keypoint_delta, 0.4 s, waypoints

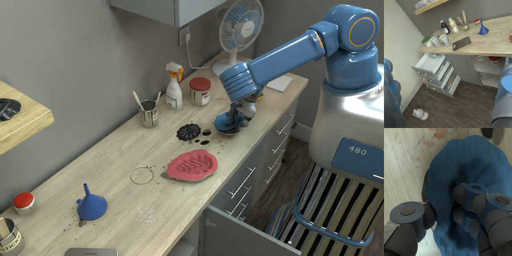R 192 871 1016, -33 93 -17, -57 -5 82, 1, tips 0 -8 113, 16 15 115, -15 17 115. L 521 421 440, -97 23 -7, 4 42 91, 115, tips 0 72 116, 15 -71 117, -15 -71 117. Camera 912, 1 66 75, 100 -1 0

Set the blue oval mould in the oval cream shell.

R494501508534495453500505500t500478501i500514501m499515501 L500500499
